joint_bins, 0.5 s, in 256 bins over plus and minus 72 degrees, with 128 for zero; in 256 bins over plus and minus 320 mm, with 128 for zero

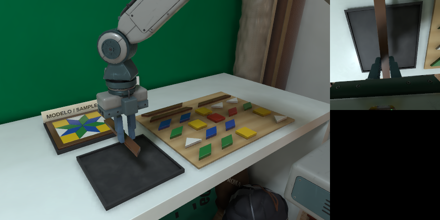R joints -44 47 0 84 0 49 44, 488 407 111, 0 -1 -100, 0 -100 1, 19. Torso joints 479. Base. Camera 13 617 418, 75 -52 -42, -57 -82 0

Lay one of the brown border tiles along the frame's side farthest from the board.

119 133 128 117 128 133 137 36 128 128 128 128
